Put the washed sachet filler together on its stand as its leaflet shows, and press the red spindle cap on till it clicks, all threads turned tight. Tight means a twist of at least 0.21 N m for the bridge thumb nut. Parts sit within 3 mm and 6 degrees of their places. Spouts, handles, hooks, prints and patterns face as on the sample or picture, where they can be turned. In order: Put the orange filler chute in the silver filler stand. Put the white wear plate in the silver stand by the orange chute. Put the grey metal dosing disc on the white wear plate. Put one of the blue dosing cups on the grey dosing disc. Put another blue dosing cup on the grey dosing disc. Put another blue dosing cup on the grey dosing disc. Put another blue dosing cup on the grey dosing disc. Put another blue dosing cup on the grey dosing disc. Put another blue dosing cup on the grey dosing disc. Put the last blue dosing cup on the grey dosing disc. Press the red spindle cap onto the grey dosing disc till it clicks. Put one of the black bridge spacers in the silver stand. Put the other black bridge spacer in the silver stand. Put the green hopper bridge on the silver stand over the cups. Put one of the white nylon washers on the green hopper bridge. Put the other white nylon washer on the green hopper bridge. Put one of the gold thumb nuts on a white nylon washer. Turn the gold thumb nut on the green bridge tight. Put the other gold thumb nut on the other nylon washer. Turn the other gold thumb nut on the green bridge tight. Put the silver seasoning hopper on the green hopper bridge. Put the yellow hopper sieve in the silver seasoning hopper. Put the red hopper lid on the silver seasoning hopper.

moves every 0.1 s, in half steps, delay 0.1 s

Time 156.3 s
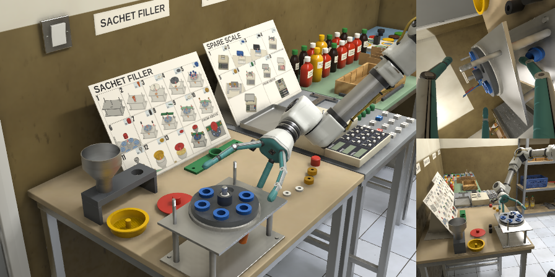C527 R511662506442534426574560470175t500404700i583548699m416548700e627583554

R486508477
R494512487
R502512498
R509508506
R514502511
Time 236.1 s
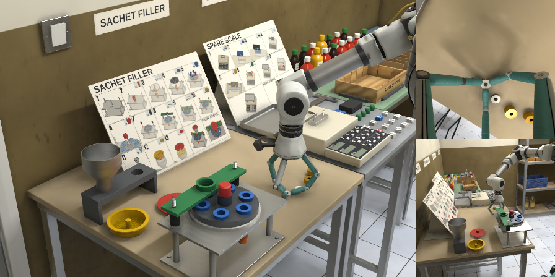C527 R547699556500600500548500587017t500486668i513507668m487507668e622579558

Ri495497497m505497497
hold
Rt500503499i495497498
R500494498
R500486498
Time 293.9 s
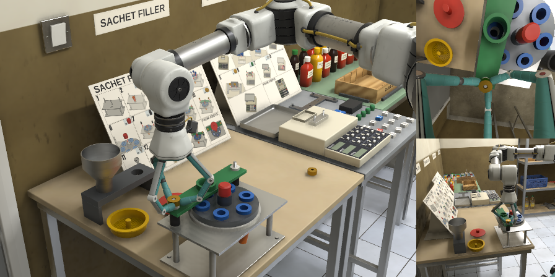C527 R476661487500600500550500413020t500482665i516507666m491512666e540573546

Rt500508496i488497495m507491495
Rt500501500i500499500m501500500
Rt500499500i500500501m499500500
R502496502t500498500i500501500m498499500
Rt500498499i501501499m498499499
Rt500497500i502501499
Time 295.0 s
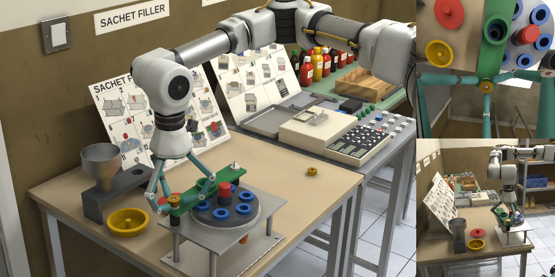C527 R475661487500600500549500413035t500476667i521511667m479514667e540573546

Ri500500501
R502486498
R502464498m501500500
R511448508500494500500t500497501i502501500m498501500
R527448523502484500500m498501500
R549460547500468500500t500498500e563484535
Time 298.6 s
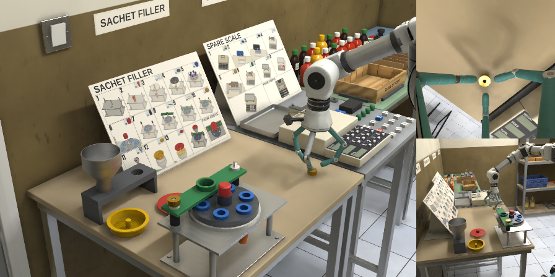C527 R569694584500600500543500590040t500474667i523513668m477513668e638574551

hold
hold
R498498498
R497500495
hold
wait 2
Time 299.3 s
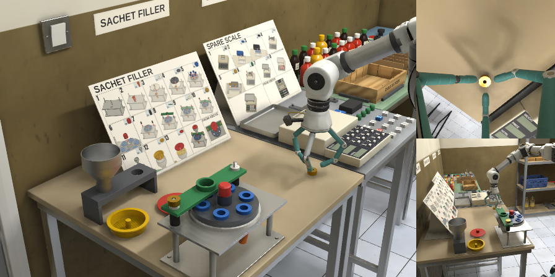C527 R569694584500600500543500590040t500474667i523513668m477513668e638574552

hold
R499508496
R499518496t500503500i497499500m502499500
R499526496t500505500i495498500m504497500
R501526496t500505500i495498500m504497500
R501518496t500505500i495497500m504498500
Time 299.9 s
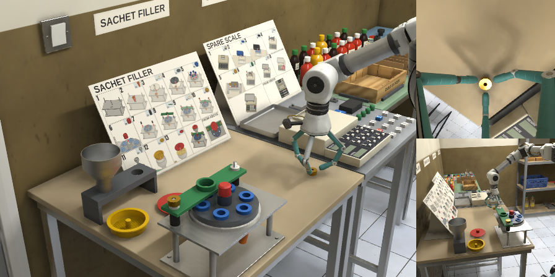C527 R568697584500600500543500590035t500477667i520512668m479512668e636574552

Rt500505500i496497500m505498500
Rt500505500i496497500m504498500
Rt500501500i499500500m501500500
Rt500502498i496498498m503498498
Rt500505496i493496495m507496495
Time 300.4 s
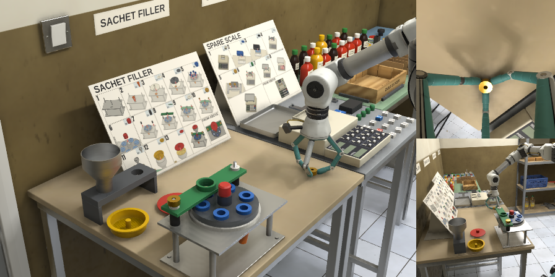C527 R568699583500600500543500590024t500482668i516509668m483510668e635575553

Rt500508495i490494494m510494494
hold
Rt500507497m508495496
Ri492494496
hold
hold
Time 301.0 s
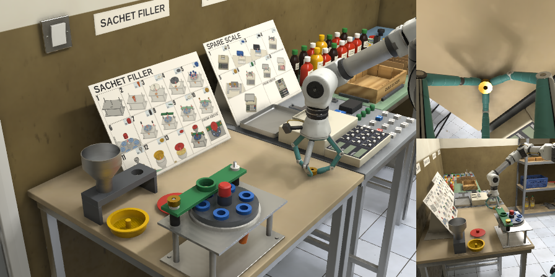C527 R568699583500600500543500590021t500483666i514509667m484509666e635575553

R500470498t500506497i493495496m507496497
R501442496500498500500t500504498i495496497m505497498
R497410491500494500500e536492482
R489396482500486500500m505496498
R465404464500468500500t500506498i494496497m506496497
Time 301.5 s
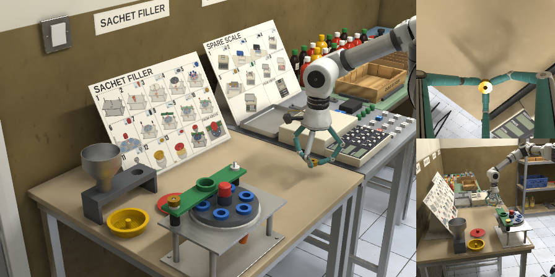C527 R568690583500600500542500591022t500483666i514509667m484509667e638573551

R442420444500446498500t500506497i493495496m507495496
R423436424500428498500t500507497i492494496m508495496
R415442417500418498500e460506522
R413446413498414500500e456510523
R413446413498414500500t500507496e445512525
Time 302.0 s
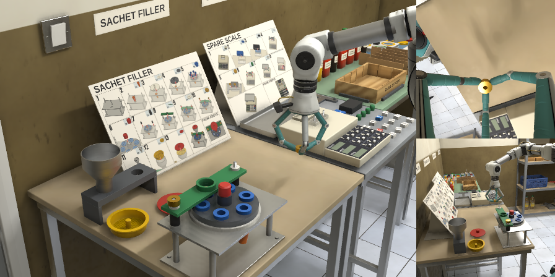C527 R555674570500600501499499600022t500483666i514508667m484509667e638572552

R411446412500414500500
R411446412500416500500
R411446412500416500500
R413446413498416500500
R413446413498414500500
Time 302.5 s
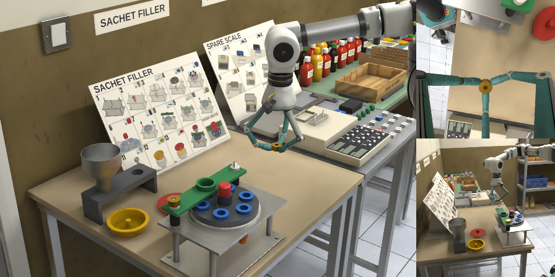C527 R536663552500600501440499580021t500483666i514508667m484509667e624573557

R413446413500414500500
R413446413500414500500
R415448413500418500500
R424458422500426500500
R438476435500438500500
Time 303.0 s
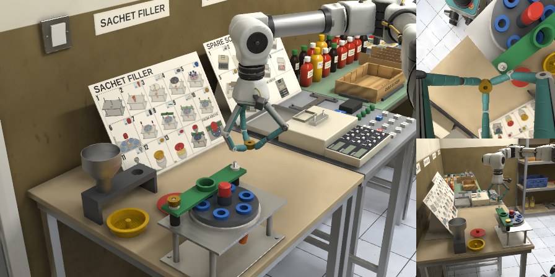C527 R517653534500600500404500529021t500483666i514508667m484509667e603575562

R461506457500458502500e449502502
R480530474498478502500e474500500
R494530489
R501518496500498500500
hold
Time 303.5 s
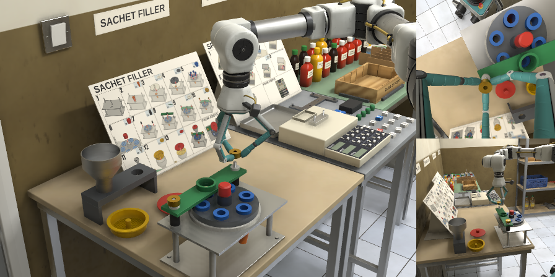C527 R510655527500600500400500505021t500483666i514508667m484509667e591576562

Rt500504498i495496497m505496497
hold
R503496496
Rm505496498
hold
hold
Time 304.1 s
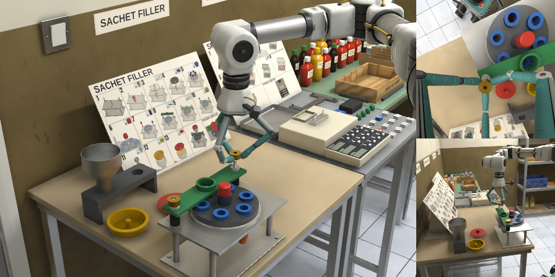C527 R510656527500600500400500505022t500482666i514508667m484509667e590576562

hold
hold
R503496496
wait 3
R501502496502500502500
R501506496
R501512494504500503500
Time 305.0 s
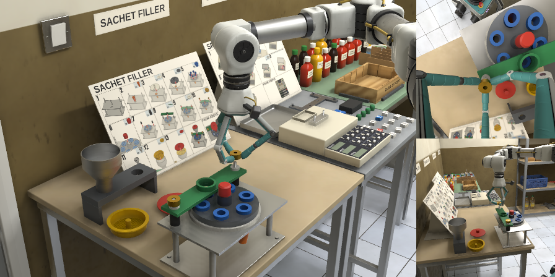C527 R510656527499600500400499505022t500482666i514508667m484509667e591576562

R501514496
R501516496502500502500
R501516496
hold
hold
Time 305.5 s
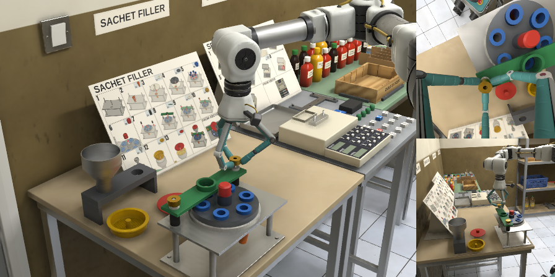C527 R510660527498600502400498505022t500483666i514508667m484509667e591576562

hold
hold
R502498498498548500500
R500498498496596497500
R500498498496632497500
R500498498498642500500
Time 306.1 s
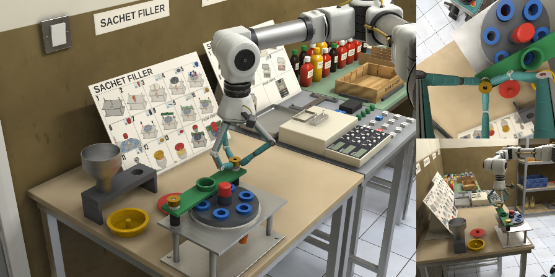C527 R510660527499600501404499527022t500483666i514508667m484509667e590577562

R500498498500646500500t500505498i495495497m506496496
R500498498500648500500t500506498i494495497m507495496
R500498498500648500500t500507497i493495496m508495495
R500498498500648500500i492495496m508494496
R500498498500648500500e504496501
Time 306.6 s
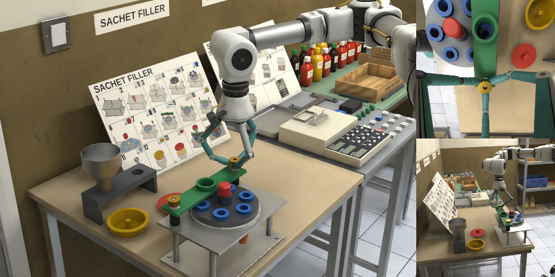C527 R510660527500600500476500597022t500482667i515508667m484509666e590578562

R500498498500648500500
R500498498502648500500
R500498498502648500500
R500498498500646500500
R500498500500646500500
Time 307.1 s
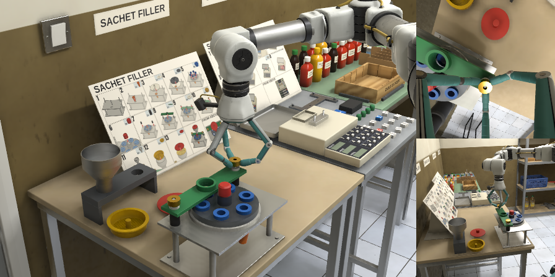C527 R510660527500600500582500558021t500483666i514508667m484509666e590577562

R502498500500648500500
R502498498500648498500
R502498498500648498500
R502498498500648498500
R502498498500648500500e504494501
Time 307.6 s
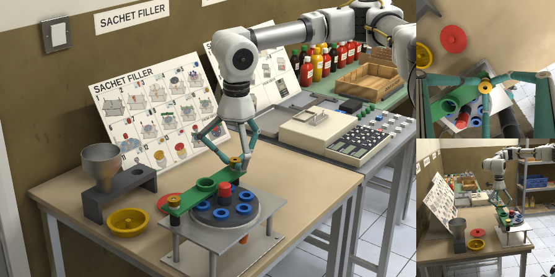C527 R510660527500600500594500466021t500483666i514508667m484509667e590578562

R502498498500648500500
R502498498500646500500
R502498498500646500500
R502498498500648500500
R502498498500648500500
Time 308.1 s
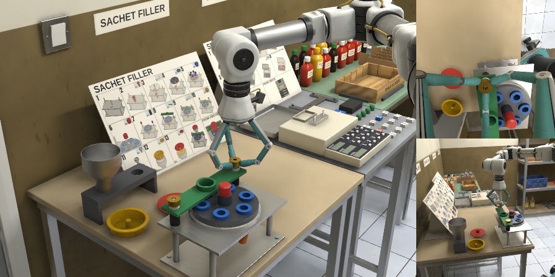C527 R510660527500600500514500401021t500483666i514508667m485509667e591577562

R502498498500648498500
R502498498500640498500m507493495
R502498498500600500500
hold
hold
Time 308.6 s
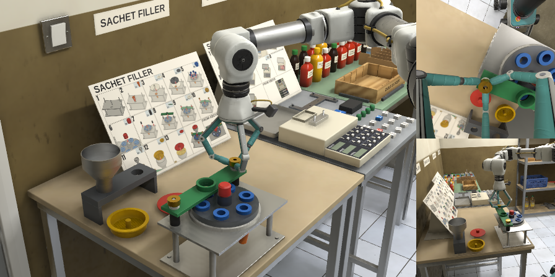C527 R510660527500600500423500436021t500483666i514508667m484509666e590578562

R502498498500504500500
hold
hold
hold
R502498498500498500500t500504498i496497498m504497498
R502498498500488500500t500499500i499500500m501500500
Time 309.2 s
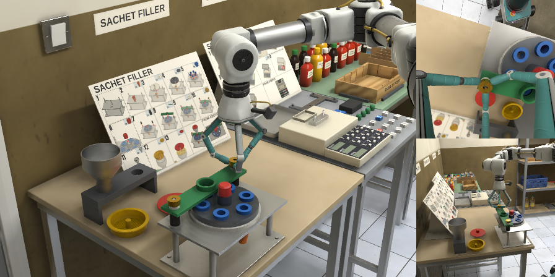C527 R510660527500600500419500442022t500483666i514508667m484509666e590578562

R502498498500448500500i501500500m499500500
R502498500500402500500t500498500i501500500m499500500
R500498500500368500500t500498500i502500500m498501500
R500498498500354500500t500497500i502500500m498502500
R500496498500350500500t500498500
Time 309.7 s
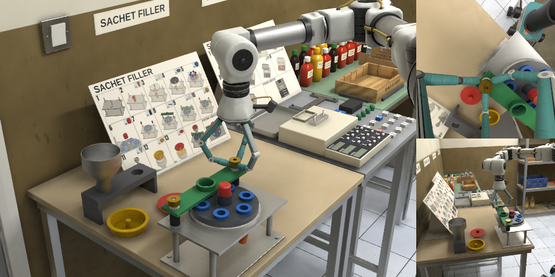C527 R510660527500600500462500408027t500480667i517510667m482510667e590578562

R501496496500350500500
R503496496500350500500
R503498496500350500500i501501500
R501498496500350500500
R500498498500350500500t500499501i501501500m499500501
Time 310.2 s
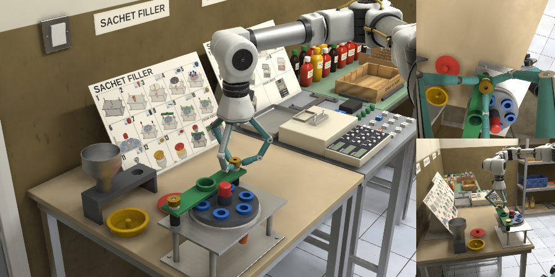C527 R510660527500600500565500424030t500478667i519510668m481511667e590579562

R500498498498350500500i501501500e506492503
R502498498498350500500
R503496496500350502500
R503496496500350502500
R503496496500350502500
